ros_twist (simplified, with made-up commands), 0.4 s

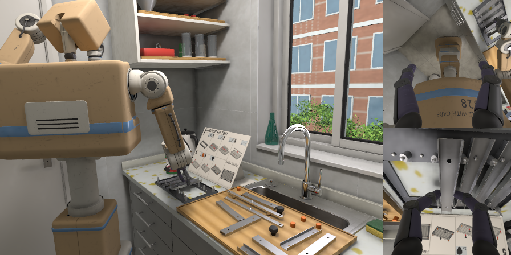R 379 -364 40, 17 -26 -95, 83 56 0, 23, tips 0 -20 146, 0 20 146. L 284 14 504, 0 0 -100, 0 -100 0, 126, tips 0 75 146, 0 -74 147. Base. Camera -894 -419 552, 99 1 -17, 0 -100 -4

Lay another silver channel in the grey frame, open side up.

right_twist: {linear: {x: 0.002, y: 0.000, z: -0.024}, angular: {x: -0.01, y: -0.01, z: 0.00}}
right_gripper: {position: 0.008}
right_thumb: {thumb_x: 0.000, thumb_y: 0.000, thumb_z: 0.000}
right_index: {index_x: 0.000, index_y: 0.000, index_z: 0.000}
left_twist: {linear: {x: 0.000, y: 0.000, z: 0.000}, angular: {x: 0.00, y: 0.00, z: 0.00}}
left_gripper: {position: 0.126}
left_thumb: {thumb_x: 0.000, thumb_y: 0.000, thumb_z: 0.000}
left_index: {index_x: 0.000, index_y: 0.000, index_z: 0.000}
cmd_vel: {linear: {x: 0.000, y: 0.000}, angular: {z: 0.000}}
